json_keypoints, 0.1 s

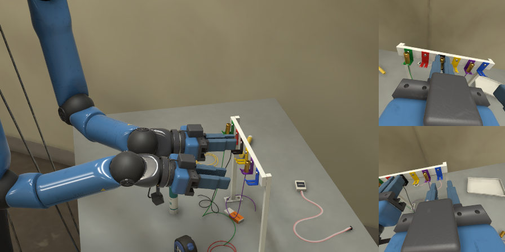R 610 -122 1130, 90 36 -26, 37 -93 0, 26. L 612 29 1133, 92 37 -10, 37 -93 0, 11. Base. Camera 721 -1187 1929, -15 84 -52, 98 18 0
{"right": {"points": [502.4, -164.3, 1161.3, 601.6, -100.1, 1130.2, 618.8, -143.3, 1130.3]}, "left": {"points": [500.8, -15.0, 1145.6, 617.4, 14.7, 1133.2, 606.1, 43.3, 1133.1]}, "base": [0.0, 0.0, 0.000]}

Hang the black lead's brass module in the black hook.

{"right": {"points": [502.3, -164.4, 1161.4, 601.6, -100.2, 1130.2, 618.7, -143.4, 1130.4]}, "left": {"points": [508.5, -11.2, 1144.8, 623.2, 23.2, 1132.3, 615.6, 42.2, 1132.2]}, "base": [0.1, 0.1, 0.000]}
